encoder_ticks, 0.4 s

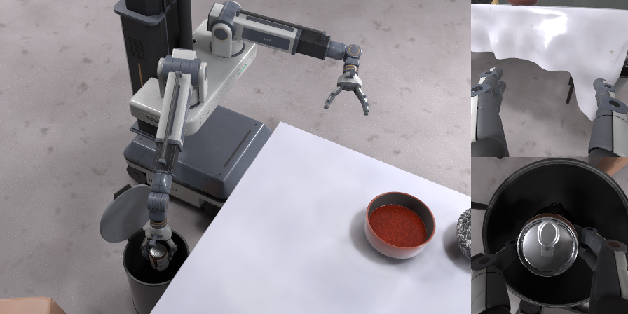R joints 70 68 82 0 -50 90, 234 -677 364, 10 -29 -95, -94 -34 0, 58, tips 0 -40 145, 12 36 147, -12 36 147. L joints 13 84 98 77 -83 -5, 629 58 680, 31 -92 -24, -95 -31 -2, 126, tips 0 75 145, 12 -74 147, -12 -74 147. Torso joints 279. Camera 983 -1529 2273, -29 57 -77, 88 48 2
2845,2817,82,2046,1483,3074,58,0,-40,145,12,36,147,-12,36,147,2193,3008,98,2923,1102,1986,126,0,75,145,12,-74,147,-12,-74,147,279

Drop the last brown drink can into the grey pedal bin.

2845,2827,78,2046,1473,3074,65,0,-43,146,12,40,147,-12,40,147,2193,3008,98,2923,1102,1985,126,0,75,145,12,-74,147,-12,-74,147,279
